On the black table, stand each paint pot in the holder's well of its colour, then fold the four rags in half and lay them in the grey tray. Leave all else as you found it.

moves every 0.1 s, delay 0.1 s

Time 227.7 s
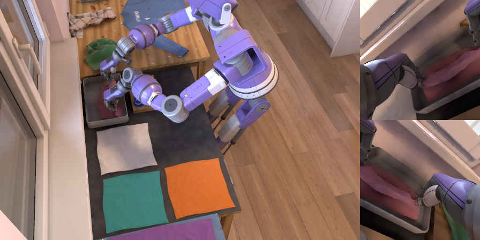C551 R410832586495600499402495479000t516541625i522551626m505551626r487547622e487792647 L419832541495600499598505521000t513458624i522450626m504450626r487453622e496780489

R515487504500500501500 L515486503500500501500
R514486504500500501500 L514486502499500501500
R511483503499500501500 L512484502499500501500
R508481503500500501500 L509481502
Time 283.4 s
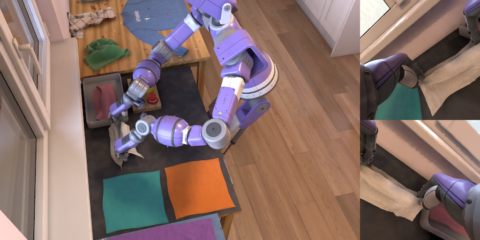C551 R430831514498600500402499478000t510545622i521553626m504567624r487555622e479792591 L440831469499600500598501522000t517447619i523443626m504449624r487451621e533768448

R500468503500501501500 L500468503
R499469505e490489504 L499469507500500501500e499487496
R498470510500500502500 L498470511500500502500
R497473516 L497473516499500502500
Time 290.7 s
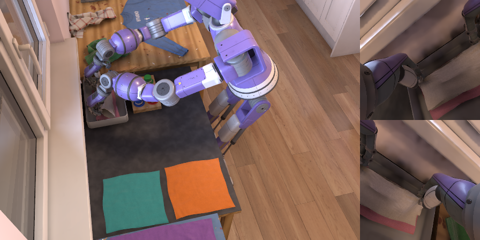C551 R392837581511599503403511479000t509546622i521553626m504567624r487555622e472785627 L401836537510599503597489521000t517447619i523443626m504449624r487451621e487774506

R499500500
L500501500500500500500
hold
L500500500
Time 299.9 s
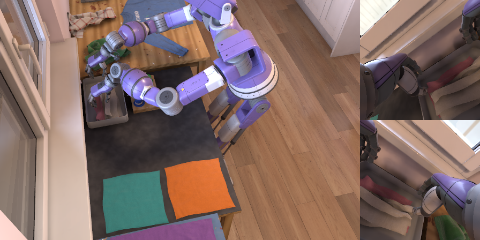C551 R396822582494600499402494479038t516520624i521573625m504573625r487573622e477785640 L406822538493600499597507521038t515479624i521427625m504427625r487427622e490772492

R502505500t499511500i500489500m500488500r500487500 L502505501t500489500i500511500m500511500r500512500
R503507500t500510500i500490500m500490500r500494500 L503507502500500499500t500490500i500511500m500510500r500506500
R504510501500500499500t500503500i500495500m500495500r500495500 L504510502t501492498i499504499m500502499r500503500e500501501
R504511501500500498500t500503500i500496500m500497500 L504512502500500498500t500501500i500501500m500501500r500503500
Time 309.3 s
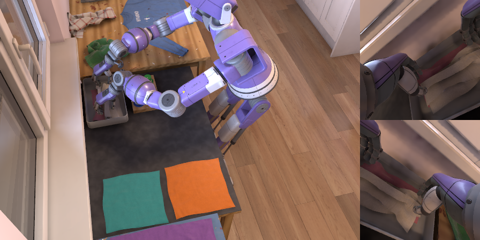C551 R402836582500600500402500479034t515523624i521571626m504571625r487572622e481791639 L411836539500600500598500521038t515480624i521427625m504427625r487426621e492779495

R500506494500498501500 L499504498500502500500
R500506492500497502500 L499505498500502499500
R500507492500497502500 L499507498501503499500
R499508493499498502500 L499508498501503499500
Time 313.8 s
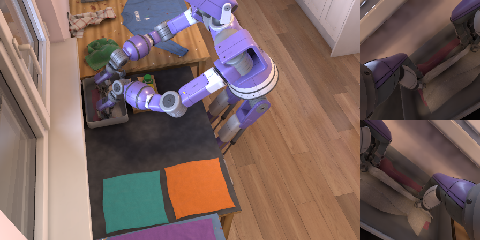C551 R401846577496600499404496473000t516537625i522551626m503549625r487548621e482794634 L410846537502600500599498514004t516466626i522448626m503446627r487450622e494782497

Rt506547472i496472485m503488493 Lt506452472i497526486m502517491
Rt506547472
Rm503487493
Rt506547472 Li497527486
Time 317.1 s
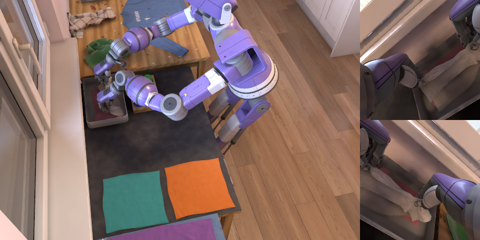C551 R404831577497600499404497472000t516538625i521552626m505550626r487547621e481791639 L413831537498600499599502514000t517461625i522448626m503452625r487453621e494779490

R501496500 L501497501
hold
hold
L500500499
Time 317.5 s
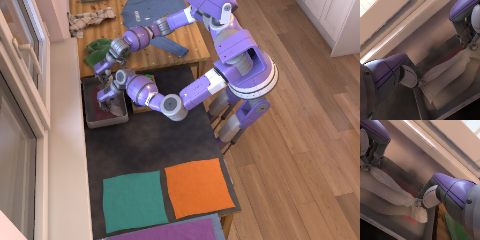C551 R404829578497600499404497472000t516538625i521552626m505550626r487547621e481790639 L413830538497600500599503514000t516461625i522448626m503452625r487453621e495779490

hold
hold
hold
hold
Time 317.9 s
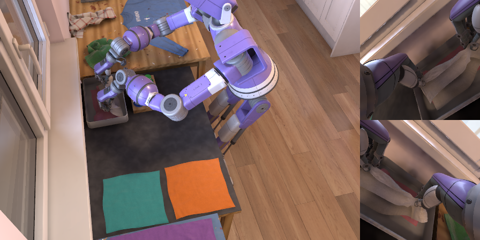C551 R404829577497600499404497472000t516538625i521552626m505550626r487547621e481790639 L413830538497600500599503514000t517461625i522448626m503452625r487453621e495779490

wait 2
R501497500499500501500 L501497500
R501493501 L501493501
R502486501 L502485501500500501500e498492494
R503479501500500501500 L503478501
R504470501 L504470500499500502500
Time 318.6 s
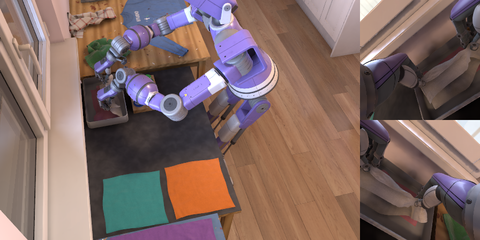C551 R405825578496600498404496472000t516538625i521552626m505550626r487547621e481789641 L413826538497600500599503514000t516461625i522448626m503452625r487453621e494777488

R505465502500500501500 L505465502
R506460502500500502500e494486508 L506460502500500502500
R507461501499500502500e493486507 L507461500
R509461496 L509461495500500502500
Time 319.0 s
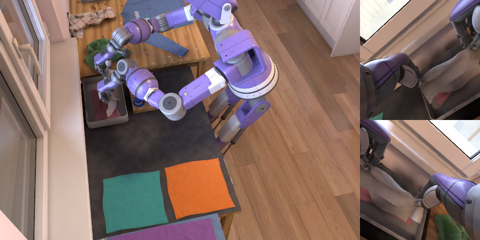C551 R406813578494600498404494472000t516538625i522552626m505550626r487547621e479786643 L415814538495600499599506514000t517461625i522447626m503452625r487453621e493773486

R512464490499500501500 L512465490
R516471480 L515471481e508486478
R518480473 L518480474500500500500
R519488468 L519488468
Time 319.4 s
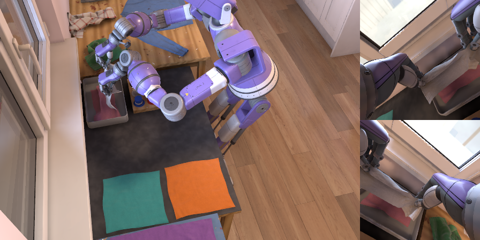C551 R412798573492600497404491472000t516538625i522552626m505550626r487547621e475782640 L421798533492600499599508514000t516461625i522447626m503452625r487453621e496766476

R520493465 L520494465
R520496465 L519496465
R520496465 L519496464
R521497466 L520498466e527494472
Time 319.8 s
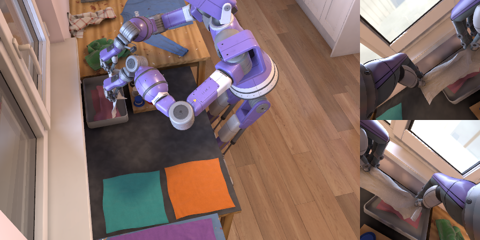C551 R419795561492600497404491472000t516538625i522552626m505550626r487547621e472783631 L428795521492600499599508514000t516461625i522447626m503452625r487453621e503766467

R522498466 L522498466
R524499468 L524499468
R527501470 L526500470
R530503474e500503478 L530503473
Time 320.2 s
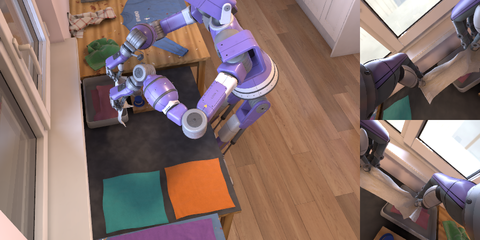C551 R429794545492600497404491472000t516538625i522552626m505550626r487547621e471785617 L438795505492600499599508514000t516461625i522447626m503452625r487453621e519764453

R531504477 L531504476
R533506479 L533506479
R535506479e502502482 L534506480500500499500
R536507480501500499500e497494485 L535507481
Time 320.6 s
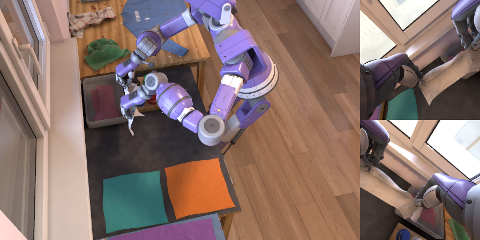C551 R442796536492600497404491472000t516538625i522552626m505550626r487547621e472786609 L451796495492600499599508514000t516461625i522447626m503452625r487453621e534761445

R534506481e493488486 L535507481
R534507482e493486485 L535507481500500499500
R532507483e493486484 L532506482
R528506485500500499500e495487484 L528505484
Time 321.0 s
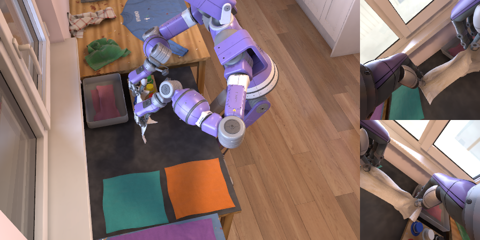C551 R457798528492600498404492472000t516538625i522552626m505550626r487547621e469781603 L465799487493600499599507514000t517461625i522447626m503452625r487453621e552754441

R523505488e496489486 L523505487
R516502491e497490490 L516503491
R509502495e497493494 L509502495
R504501498e498496497 L504501498500500499500
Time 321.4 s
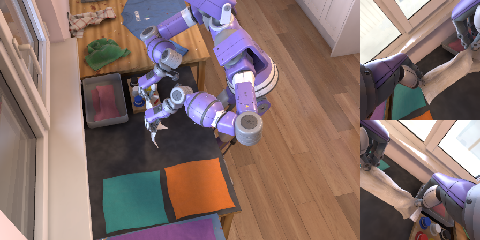C551 R465800523493600498404492472000t516538625i522552626m505550626r487547621e467777598 L474801483493600499599507514000t517461625i522447626m503452625r487453621e561749440

L501501499
hold
hold
hold
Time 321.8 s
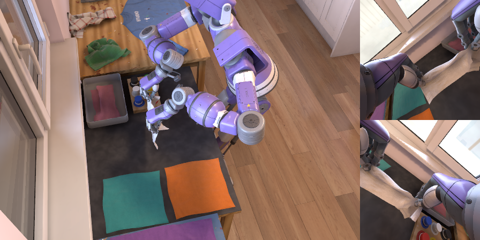C551 R466800523493600498404493472000t516538625i522552626m505550626r487547621e467777598 L474801482494600499599506514000t517461625i522447626m503452625r487453621e561749440

hold
hold
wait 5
R500502500 L500502500
R499505500e498495502 L500505500
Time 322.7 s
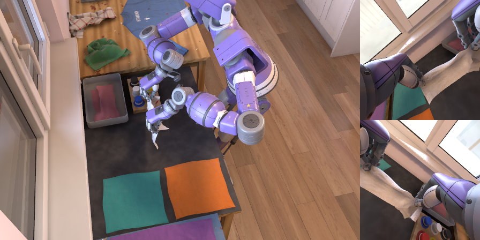C551 R466801523493600498404493472000t516538625i522552626m505550626r487547621e467777598 L474801482494600499599506514000t517461625i522447626m503452625r487453621e561749440

R499510500500500499500e495491504 L499510500
R498513500e494489505 L499514500500500499500
R498519500501500498500e496493506 L498520500
R497522500e499499506 L497522500501500498500
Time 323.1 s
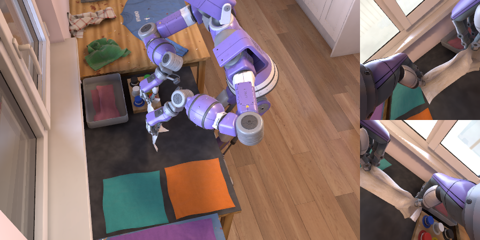C551 R465805523494600498404494472000t516538625i522552626m505550626r487547621e466774600 L474805482495600499599505514000t517461625i522447626m503452625r487453621e561750440

R495525499500500498500e502505505 L496525499
R493525498500500498500 L494524498500500498500
R490524496501500498500 L491524496500500498500
R488522495501500498500 L488522495500500498500
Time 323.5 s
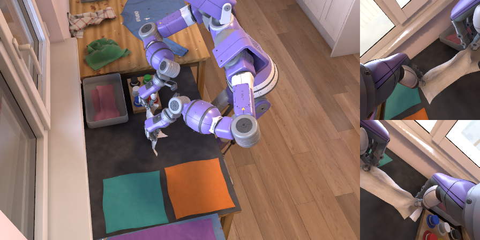C551 R463815522497600499404497472000t516538625i522552626m505550626r487547621e466775602 L472815482497600500599503514000t517461625i522447626m503452625r487453621e558754440

R486520493500500498500 L485521493500500498500
R485518493500499498500 L484519492500500498500
R483518492500500498500 L483518492500500498500
R482518492501500498500 L483518492501500498500
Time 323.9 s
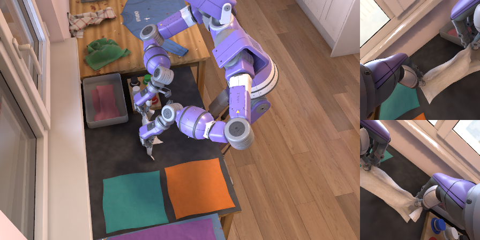C551 R457823519500600500404500472000t516538625i522552626m505550626r487547621e467778602 L466824479501600500599499514000t517461625i522447626m503452625r487453621e553760442

R482517491501500498500 L482517492500500498500
R483517491500500498500e501500494 L482517491500500498500
R482517491500500498500 L481516491500500498500e483508505
R481516491500500498500 L481516491500500498500
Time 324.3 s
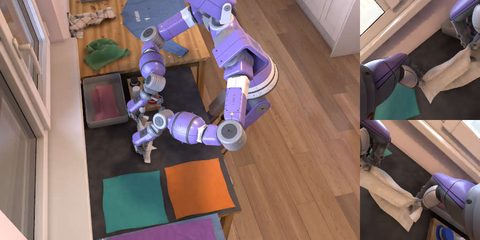C551 R449831515504600501404504472000t516538625i522552626m505550626r487547621e468779598 L458832475505600501599495514000t517461625i522448626m503452625r487453621e545766444

R480514491500500498500 L481514491500500498500
R480515491500500498500 L481515491500500498500
R480514490500500498500 L480513490500500498500
R480513491501500498500 L479513491500500498500
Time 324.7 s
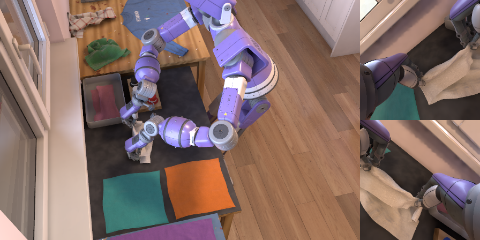C551 R442837512507600502404507472000t516538625i522552626m505550626r487547621e469779595 L451837472507600501599493514000t517461625i522448626m503452625r487453621e540768446

R479511491 L479512491
R478510491500500499500 L478511491500500499500
R478508491 L478508491500500499500
R478507491500500499500 L478507491
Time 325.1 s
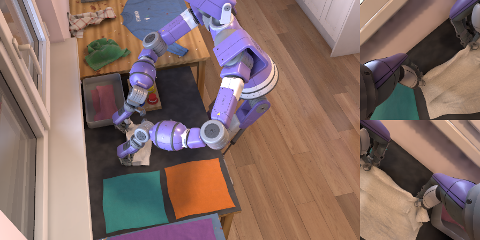C551 R432842508509600503404510472000t516538625i522552626m505550626r487547621e472778586 L441842468510599501599490514000t517461625i522448626m503452625r487453621e530772451

R481505492 L481506492
R485504494 L485504494500500500500
R490502496 L490502496
R494501498 L494502498
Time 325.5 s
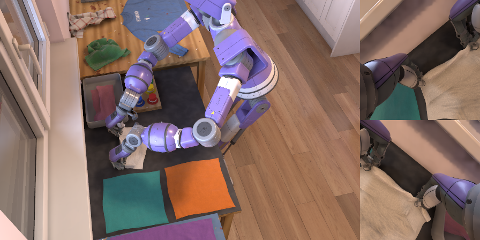C551 R426843505510599503405510472000t516538625i522552626m505550626r487547621e474777580 L434844466511599502598489514000t517461625i522448626m503452625r487453621e525774454

R497500499 L497501499
hold
hold
L500500500
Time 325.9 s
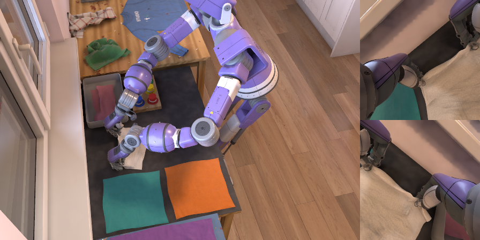C551 R425843505510599503405510472000t516538625i522552626m505550626r487547621e474777579 L434844465510599502598490514000t516460625i522447626m503452625r487453621e524774455

hold
R498501499 L500500500500499499500
R496501498500499500500
R494500497500498500500 L500500500500498500500
R491499496500497500500 L501500499500497501500
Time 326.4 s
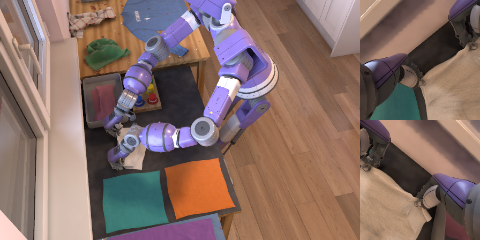C551 R424844505510599503405510471000t516538625i522552626m505550626r487547621e475776577 L434844465511599502598489515000t516460625i522447626m503452625r487453621e524774455

R489500495500496501500 L501500500500496501500
R489500495500496501500 L501500500500496501500
R490501495500496501500 L501500501499496501500
R490500495500497500500 L501500500499496500500
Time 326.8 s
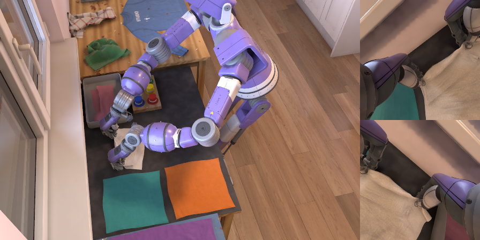C551 R419844503509600503407509465000t516538625i522552626m505550626r487547621e477774571 L434844465509600502597491521000t516460625i522447626m503452625r487453621e525775455

R492500496500498500500
R495499497 L500500500500499500500
R497500499500499501500
hold
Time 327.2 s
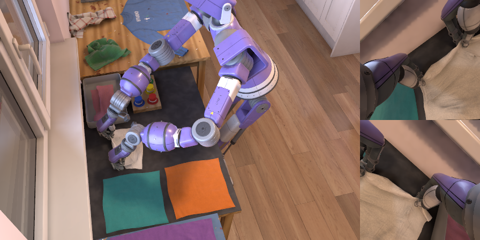C551 R417844501509600504407510463000t516538625i522552626m505550626r487547621e480771566 L434844465509600502597490523000t516460625i522447626m503452625r487453621e525775455

hold
hold
Rt505542476i497475487m500489493r500502501 L499500499t504459477i497526487m502510494r500498501
R499500500t502521490i499492495m500502497r500510501 L498500499t501480490i499508496m501497498r500491501
R498501499t499495498i500512500m498516499r499517501 L497499499t499508499i499490499m500484500r500479502
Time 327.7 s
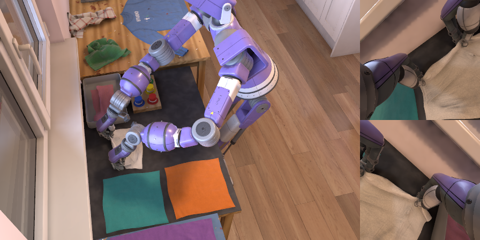C551 R417844502508600504408509463000t517538625i522552626m507550625r487549622e480771565 L434844465509600502597490523000t516460625i521447626m502453625r487452622e524775455

R497500499t498484499i499518500m497519500r500519500 L497499499t499518500i499483500m501482501r500482500
R498499499t499480500i499519499m498518500r501512499 L497499499t500522501i499482499m502482500r501490499e496497500
Rt499487501i499510500m499508501r501508499 L497500500t500514500i500489499m501489500r500494499
R499499500t500496501i500502500 L497500500t500504500i500498499m501495500
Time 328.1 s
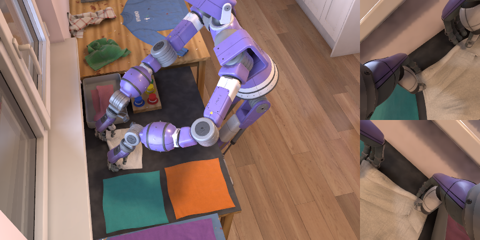C551 R416844501508600504408509463032t515524624i521571625m504571625r487568622e483769560 L433844465509600502597490523031t515476624i521429626m504431625r488433622e523774455

Rm500499500r500502500 Lt500499500
Rt500501500 Lm500501500
hold
Re495504507
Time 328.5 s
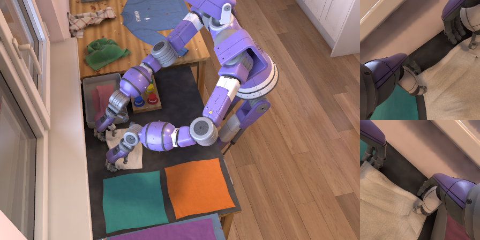C551 R416843501508600504408509463033t515523625i521571626m504571625r488571621e483769561 L432844465509600502597491523033t515477624i521429625m504429625r487429622e523774455

R500498500499500500500 L499498499
R500496500499501501500 L497495499500499501500
R501491501499502502500 L495491498500499502500
R504487501499503502500 L494487497500500502500
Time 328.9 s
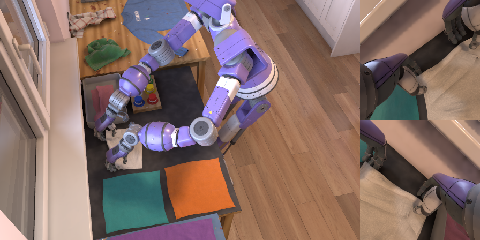C551 R415843501508600503407508463033t515523624i521570626m504571625r488571621e480771566 L431843465509600502597491524033t515477624i521429625m504430625r487429622e523774455

R507481503499504502500e481497528 L496481497500500502500
R510478504499504502500 L500476499500501503500
R514477507499504502500 L506475500500501503500
R518480507499503502500 L512478500499501502500
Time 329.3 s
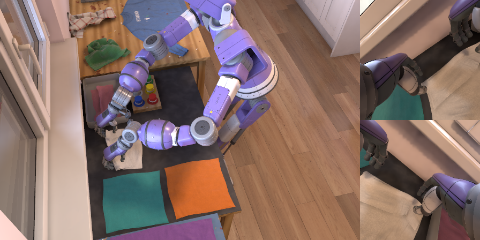C551 R419834503504600501405504469033t515523624i521570626m504571625r488571621e471771579 L430835464505600502597495523033t515477624i521429625m504430625r487429622e525771452

R521485508499503502500 L518485501499501502500
R525492509 L523491502500501502500
R526498510500502500500 L524498503500501501500
R527501510500502500500 L524501503500501501500
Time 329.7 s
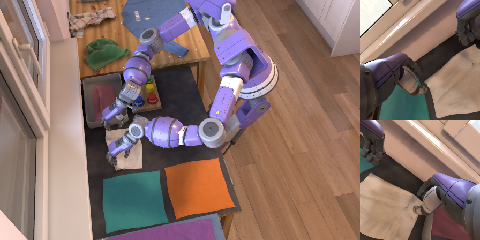C551 R426829506501600500404501472033t515523624i521570626m504571625r488571621e468772586 L436829464502600501597498522032t515477624i521429625m504430625r487429622e531768449

R527502510500502500500 L522502503
R526503509500502500500 L521503503500501501500
R521502508 L517502503
R518502506501501500500 L515502502
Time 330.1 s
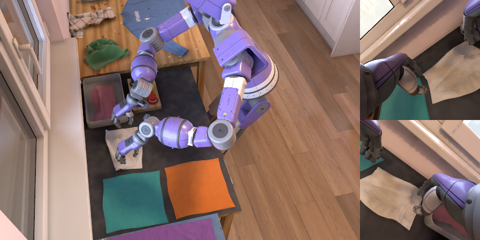C551 R438830510500600499403500475033t515523624i521570626m504571625r488571621e468776593 L447830465500600500598500521032t515477624i521429625m504430625r487429622e541767445

R511501505 L510501501
R507501502 L506501501
R503501501
R502500500 L501500500
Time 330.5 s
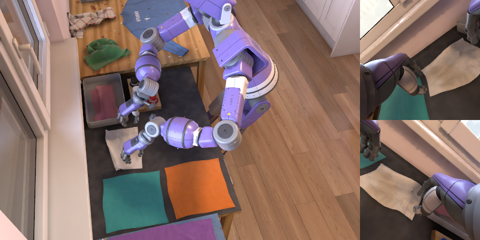C551 R442830512500600500403500476033t515523624i521570626m504571625r488571621e468777594 L450830466500600500598500521032t515477624i521429625m504430625r487429622e543766444

hold
hold
R500502500500501500500 L500502500
R500504500 L500503501500501501500
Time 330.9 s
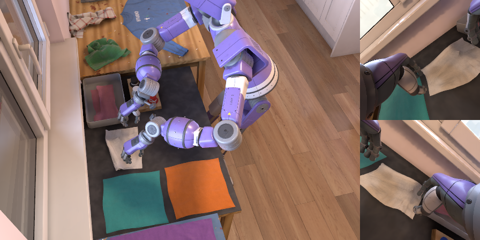C551 R443830512500600500403500476033t515523624i521570626m504571625r488571621e468777594 L450830466500600500598500521032t515477624i521429625m504430625r487429622e543766444

R501507501500501500500 L501507502500502501500
R502509502499501501500 L502510503500503501500
R502513502499502501500 L503514504500503501500
R502516502500503502500 L503516504500504502500e501502501
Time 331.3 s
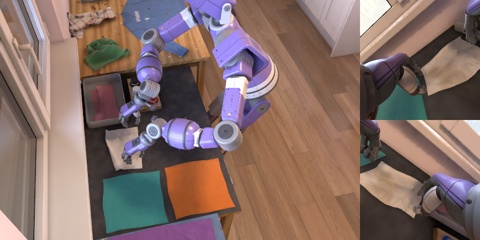C551 R443834512499600499402499478033t515523624i521570626m504571625r488571621e469779594 L451834467499600500598501518032t515477624i521429625m504430625r487429622e544767445

R503517502500503502500 L502517504500504502500
R503518503500503501500 L502517504499504502500
R502519503500502501500 L503519504499503501500
R502517502500502501500e503506499 L501517503500503501500
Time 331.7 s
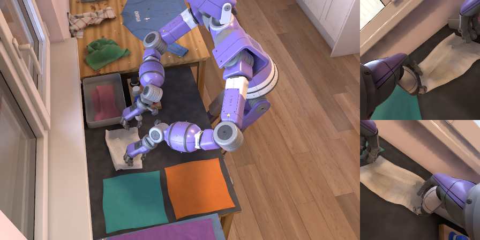C551 R444842513497600499402497482033t515523624i521570626m504571625r488571621e472783594 L452841468496600499599504512032t515477624i521429625m504430625r487429622e544769445

R501515501 L501516502
R500512500 L500512501
R500508500 L500508500
R500506500 L500505500
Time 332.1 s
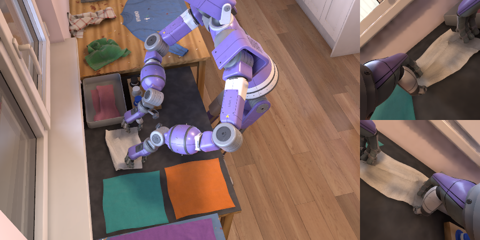C551 R444847514497600499401497483033t515523624i521570626m504571625r488571621e473785593 L452847469496600500599504510032t515477624i521429625m504430625r487429622e544772446

L500503500
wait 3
R500500500
R500501500 L500501500
R500502500 L500502500
